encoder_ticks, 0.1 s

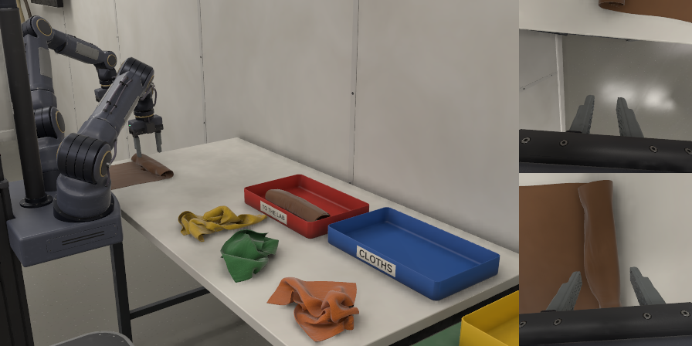R joints -45 76 16 51 -32 71 -24, 430 263 869, 5 0 -100, 100 0 5, 66. L joints 58 22 28 85 -28 61 -114, 413 526 942, 10 1 -100, -100 0 -10, 30. Torso joints 483. Base. Camera -380 -1702 1504, 51 79 -33, 84 -55 -2
1534,2916,2232,2633,1680,2852,1776,66,2712,2299,2368,3018,1733,2742,756,30,483,0,0,2048

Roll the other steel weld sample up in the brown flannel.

1546,2935,2243,2595,1696,2883,1750,66,2712,2298,2369,3019,1734,2742,756,30,483,0,0,2048
